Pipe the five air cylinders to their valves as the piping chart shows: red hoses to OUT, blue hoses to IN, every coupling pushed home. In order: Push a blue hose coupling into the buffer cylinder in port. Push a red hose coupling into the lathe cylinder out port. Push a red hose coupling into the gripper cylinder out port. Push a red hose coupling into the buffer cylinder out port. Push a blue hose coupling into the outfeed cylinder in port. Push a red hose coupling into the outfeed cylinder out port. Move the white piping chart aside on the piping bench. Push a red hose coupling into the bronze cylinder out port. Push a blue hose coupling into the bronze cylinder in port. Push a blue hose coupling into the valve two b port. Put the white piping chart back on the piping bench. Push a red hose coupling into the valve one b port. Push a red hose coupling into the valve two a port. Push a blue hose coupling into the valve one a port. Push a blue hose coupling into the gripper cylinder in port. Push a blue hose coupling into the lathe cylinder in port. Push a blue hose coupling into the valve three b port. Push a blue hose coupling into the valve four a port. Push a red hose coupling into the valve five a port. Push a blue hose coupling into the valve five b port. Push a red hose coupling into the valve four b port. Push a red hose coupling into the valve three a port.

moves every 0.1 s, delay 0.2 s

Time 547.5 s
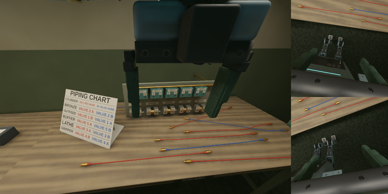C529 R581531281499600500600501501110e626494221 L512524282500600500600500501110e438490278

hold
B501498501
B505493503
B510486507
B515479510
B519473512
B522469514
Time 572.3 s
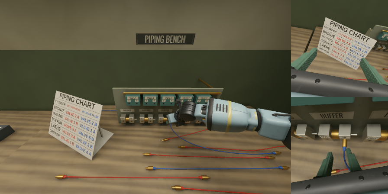C529 R540612368481583553594500535034e609549290 L372538301509554584599500490110e370522179

R495501493499481499500e504498497
R496501493499482499500e504501497
R496502493500482500500e503504498
R496502493500481500500
R496501493500481499500
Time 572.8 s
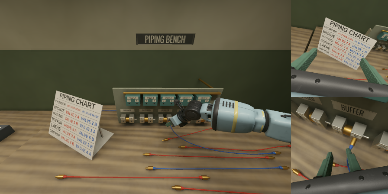C529 R537612364465584542576499565034e611550288 L372538301509554584599500490110e370522179

R496501493499481499500
R497502493499481499500
R497502493500481499500
R496503493500481499500
R496503493500481499500
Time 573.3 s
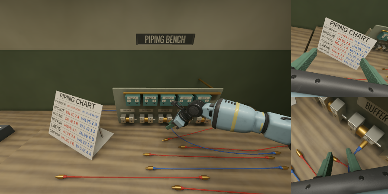C529 R536613361454585527548499588034e611554288 L372538301509554584599500490110e370522179

R497503493500481499500
R498503493500481499500e493504505
R497504493500481499500e491503506
R497505493500481499500e490505506
R498505493500481499500e489505505
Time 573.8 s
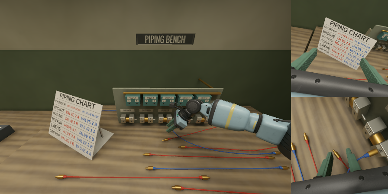C529 R534615356449586508514498599034e607557291 L372537301509554583599500490110e370522179

R498508493500482499500
R498511494500483499500
R499517494500485499500
R500520497500491500500
R500522499
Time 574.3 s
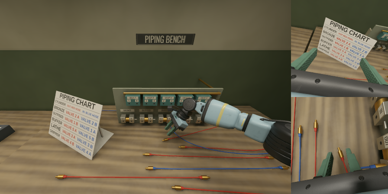C529 R533620353451587491479499598034e601561294 L372538301509554584599500490110e370522179

R500515500
hold
hold
hold
R501508502500499499496
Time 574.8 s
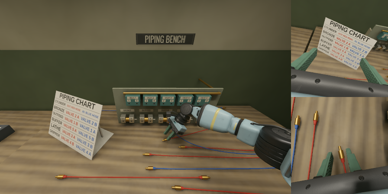C529 R532627352451586488474499597034e599565294 L372538301509554584599500490110e370522179

R502516503499497499500
R501519501
R501515500e495505501
R501510500e498501501
R500505500
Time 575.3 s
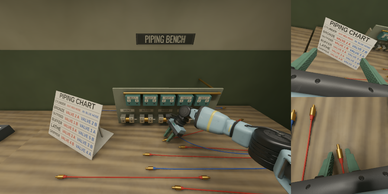C529 R533634353452587486472500596030e596568295 L372538301509554584599500490110e370522179

hold
R500500501
hold
R500500500500500500470
hold
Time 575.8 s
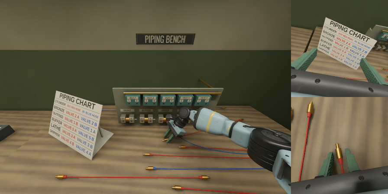C529 R533635353452587486472500596030e595568295 L372537301509554584599500490110e370522179

hold
hold
hold
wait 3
R500489500
R501477500500501500500
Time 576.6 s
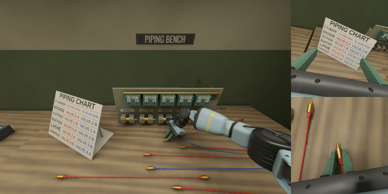C529 R533635353452587486472500596015e595568295 L372538301509554584599500490110e370522179

R503472501500506500500
R505475500499512500500
R507480500500517500500
R508487500500518500500
R508491500500518500500e519489490
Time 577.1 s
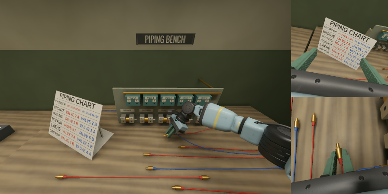C529 R535623353451587494488500599015e603562292 L372538301509554584599500490110e370522179

R508493500500518500500e517488491
R509494500500518500500
R509495500499518500500
R509494501500519500500
R509495500500519500500
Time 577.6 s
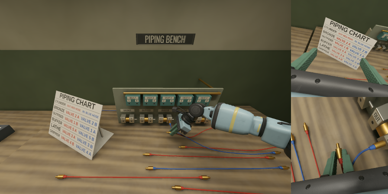C529 R540619353452587511523500597015e613557287 L372538301509554584599500490110e370522179

R510496500500518500500
R509496500500518500500
R509497500499519500500e508489494
R510496500499519500500
R510496500500518499500
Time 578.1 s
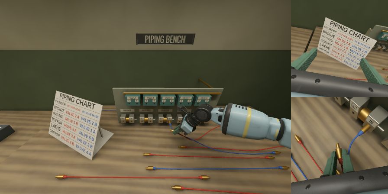C529 R545616353459587528556500583015e619552283 L372538301509554584599500490110e370522179

R510496500500518499500
R510497500500519500500
R510498500500519500500
R510498500500518500500
R510497501499518500500
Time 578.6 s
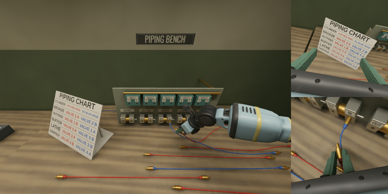C529 R550614353471587540581500559015e621549280 L372537300509554584599500490110e370522179

R511497502499519500500
R510498503500519500500e499496501
R510500503500519500500e497496503
R511500504500519499500
R511503508500518499500
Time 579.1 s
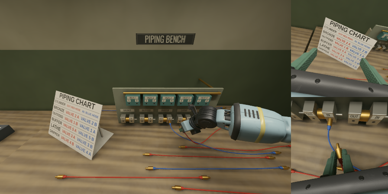C529 R556613355486587548596500527015e621547280 L372537300509554584599500490110e370522179

R510506513500517500500
R507513522500513500500
R504518531500507500500
R501517530500503500500
R500513522e485505510
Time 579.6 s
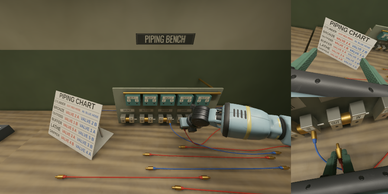C529 R561618364500587549600500501015e615551286 L372537300508554584599500490110e370522179

R500507511
hold
R500501500
hold
hold
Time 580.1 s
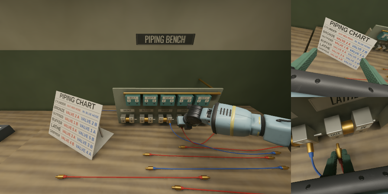C529 R561622371500587549600500500015e611553289 L372538301509554584599500490110e370522179

R501499502
R502498504
R502498505
R501499505
R501499505
R501500505
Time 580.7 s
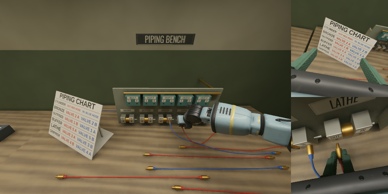C529 R561622372500587549600500500015e610553289 L372538301509554584599500490110e370522179

R500500506
R500500506
R499500505
R500500505
R500500507
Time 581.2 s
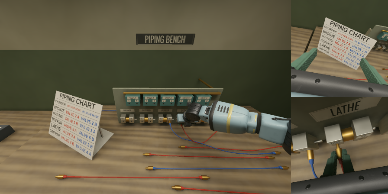C529 R561622375500587549600500500015e608553290 L372538301509554584599500490110e370522179

R500500508
R500501509
R500501509
R500501510
R500501512
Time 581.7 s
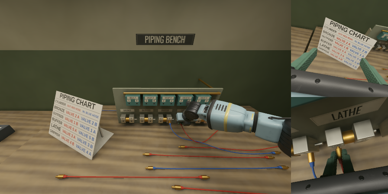C529 R561622378500587548600500500015e606554292 L372538301509554584599500490110e370522180

R500501514
R500500511
R501500509
R500500508
R500500508
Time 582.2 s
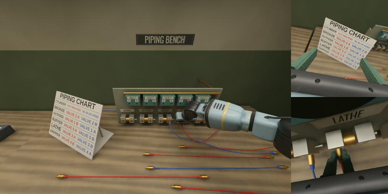C529 R561622379500588548600499500015e605554293 L372538301509554584599500490110e370522180

hold
hold
R500500504
R500500501502500500519
R500500500
hold
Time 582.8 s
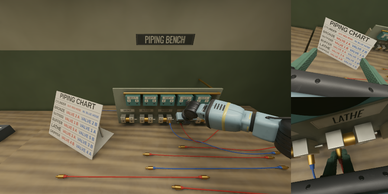C529 R561622378500587549600499500015e606554292 L372538301509554584599500490110e370522180

hold
hold
hold
R500498499
R500490495
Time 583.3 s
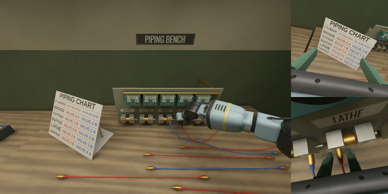C529 R561622378500587549600499500034e606554291 L372538301509554584599500490110e370522179

R500481490500499500500e510487494
R499478484500494500500e516485490
R498480480500488500500e520488486
R498488481500484500500e519493486
R497493485501483500500
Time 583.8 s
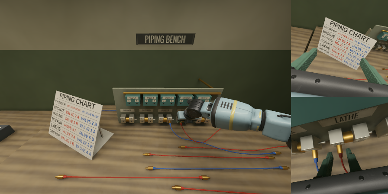C529 R561614372497587549600499507034e613549287 L372538301509554584599500490110e370522179

R497499487500483500500
R496499488500482500500
R497501487500482500500
R497501487500482501500
R497501488500482500500
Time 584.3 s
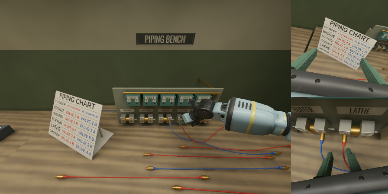C529 R559611364482587547592499539034e620548281 L372537301509554584599500490110e370522179

R497501488501482500500
R498502488500482500500
R498503488500482500500e505501495
R497502488500483500500e504500496
R497502487500482500500e504503495
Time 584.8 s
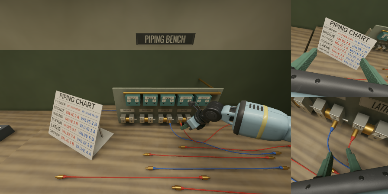C529 R558612357467587538574499567034e624550277 L372537301509554584599500490110e370522179

R498503487500482500500e503505496
R498503488500482501500e503504497
R498504487500482500500
R499503488501482500500
R498503488501482500500
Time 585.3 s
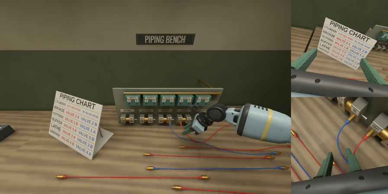C529 R557614350456586525547499588034e626552275 L372537300509554583599500490110e370522179

R498506487500483500500
R498506487500482500500
R499508487500482500500
R499513488500484500500
R499518491500487500500
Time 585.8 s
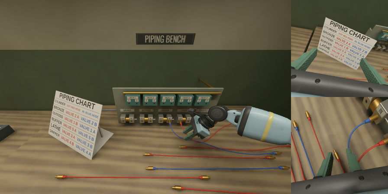C529 R556616343450586509515498599034e626555275 L372537300509554584599500490110e370522179

R500522495500493500500
R500521498e496506503
R500513500
R500504500500500500500
hold
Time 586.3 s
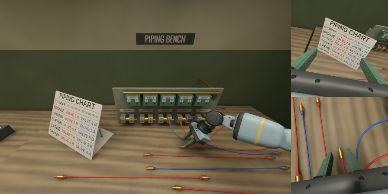C529 R556626340449586502500498600034e624560276 L372537301509554584599500490110e370522179

hold
R501508501499499499496
R501517501498497499500
R500519500
R500515500
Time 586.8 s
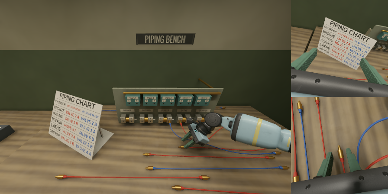C529 R556629340450587500498499600030e623562278 L372538301509554584599500490110e370522179

R501510500
R501505500
R500502500
hold
hold
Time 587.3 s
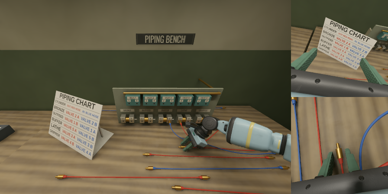C529 R556635340450587499497500600029e622564278 L372538301509554584599500490110e370522179

R500501500499500499470
hold
R500501500500500500500
hold
hold
hold
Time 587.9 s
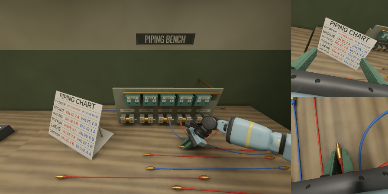C529 R556635341450587498497500600015e621564278 L372538301509554584599500490110e370522179

R500489500
R501477500500501500500
R505470502500507500500e509483494
R509471504500513500500
R513477505500516500500
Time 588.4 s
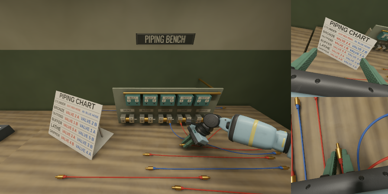C529 R557627341451587501501500600015e624560277 L372538301509554584599500490110e370522179

R514486505499518500500
R515492506500519500500
R515493506500519500500
R515494505500519500500
R515495505500519500500
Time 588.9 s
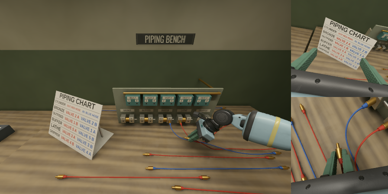C529 R565619344454587517535500594015e630555270 L372538301509554584599500490110e370522179

R516496505500519500500e507492491
R516496505500518500500
R516496505500518500500
R516496505500519499500
R516495505500519499500
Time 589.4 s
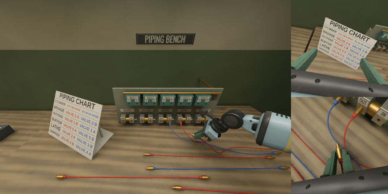C529 R573617346462587532565500576015e634552265 L372537301509554584599500490110e370522179

R516495505500519500500
R516497504500519500500
R516497504500519500500
R516496505499519500500
R516497506499519500500
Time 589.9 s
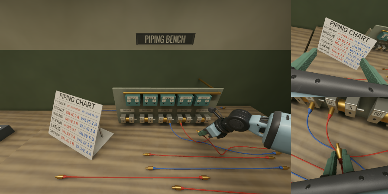C529 R582614349476587544588500547015e636551261 L372537301509554584599500490110e370522179

R517498508500519499500e499496502
R517499510500519499500e497496505
R516502514500519500500e495499508
R515507519500518500500e491501514
R511514528500513500500
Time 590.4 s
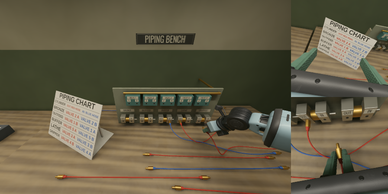C529 R591614354493587549599500513015e635550263 L372537301508554584599500490110e370522179

R506519535500506500500
R502519531500502500500
R500514523
R500507512
hold
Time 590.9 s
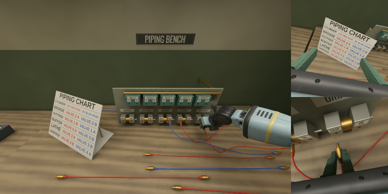C529 R594622369500587549600500500015e626554275 L372538301509554583599500490110e370522179

R500500500
hold
hold
R501499502
R502497504
R502497504
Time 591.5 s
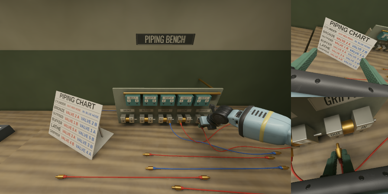C529 R594623371500587549600500500015e625554276 L372538301509554584599500490110e370522179

R502498504
R501499505
R500500506
R500500506
R500500505
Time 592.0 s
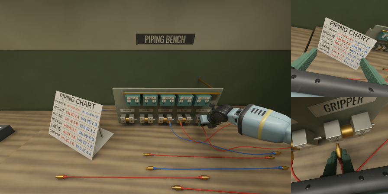C529 R595622373499587549600500501015e624554277 L372538301509554584599500490110e370522179

R500500505
R500500505
R500500506
R500500508
R500500509
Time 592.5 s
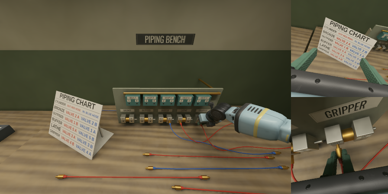C529 R595622376500587549600500501015e622555280 L372538301509554584599500490110e370522180

R500500508
R500500510
R500500512
R500500513
R500500511
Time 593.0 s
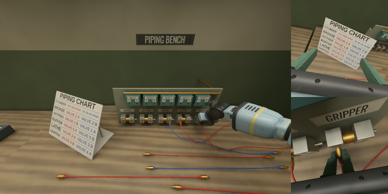C529 R595622378500588547600500501015e620556282 L372538301509554584599500490110e370522180

R500499509e497497503
R500499507
hold
hold
hold
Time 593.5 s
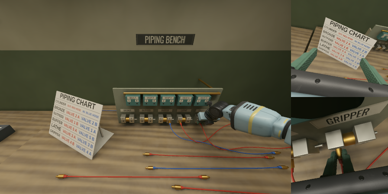C529 R595622379500588547600500501015e620555282 L372538301509554584599500490110e370522180

R500499504
R500499501502500500519
R500499500
hold
hold
hold
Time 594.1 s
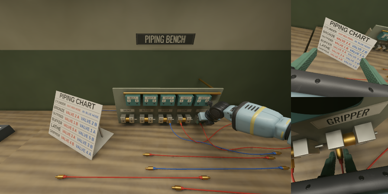C529 R595622378500587549600500501033e621554280 L372538301509554584599500490110e370522179

hold
R500498499
R499490494
R498481489
R490475482500495500500
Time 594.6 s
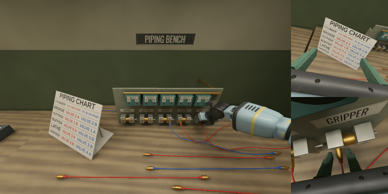C529 R595621377500587549600500501034e622554279 L372538301509554584599500490110e370522179

R479475477500490500500
R469484478501486500500
R464495481500483500500e503495497
R462501483500482500500
R462502484500482500500
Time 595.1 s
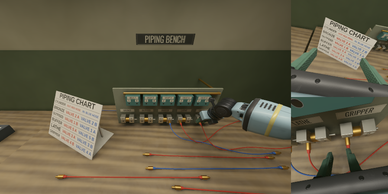C529 R585611367492587549599500517034e627549274 L372538301509554584599500490110e370522180

R462503484500482500500
R461503484500481500500
R461503484500481500500e494499507
R462502484500482500500
R463502484501482500500
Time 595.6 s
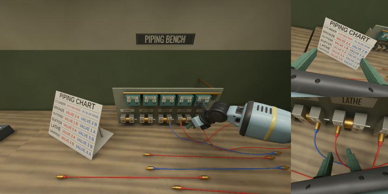C529 R564612358476587543587499550034e625550276 L372537301509554584599500490110e370522179

R463503483500482500500
R463503483500482500500
R462502483500482500500
R463503483500482501500e487500512
R463503483500482501500
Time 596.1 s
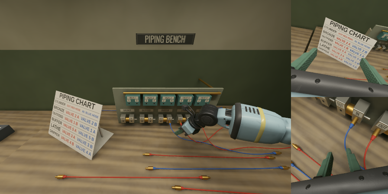C529 R543613349463587534565498576034e620551281 L372537300509554584599500490110e370522179

R463502483500482500500
R463502482500482500500
R463503482500483500500
R464503483500483500500
R464503483500482501500e478503514
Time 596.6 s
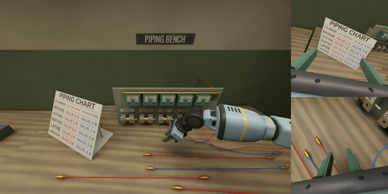C529 R523614339454587519536498593034e611553288 L372537300508554584599500490110e370522179

R465506483500482501500
R470515485500485500500
R476523489500488500500
R487525494500493500500
R496522498
